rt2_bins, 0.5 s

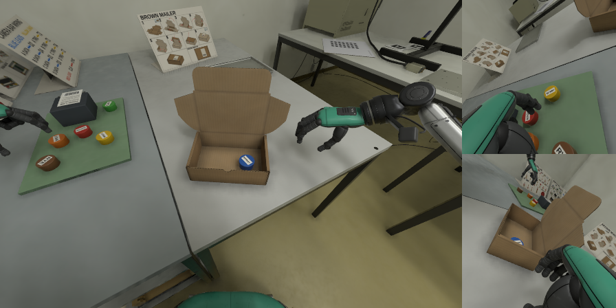R 547 -235 831, 8 24 -97, 32 91 25, 50, tips 15 14 124, 21 79 125, 4 80 125, -13 80 122, -27 82 109. L 543 578 851, 7 -6 -100, -83 55 -9, 88, tips 15 5 125, 24 -98 126, 6 -98 126, -10 -40 66, -21 -39 60. Base. Head 0 34. Camera 195 0 1185, 66 0 -75, 0 -100 0

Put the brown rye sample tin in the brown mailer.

0 128 128 128 128 128 128 122 128 128 128 128 128 128 128 128 128 128 128 128 128 128 128 128 139 128 128 127 126 20 128 128 128 128 128 128 128 128 128 128 128 128 128 128 128 128 128 128 128 128
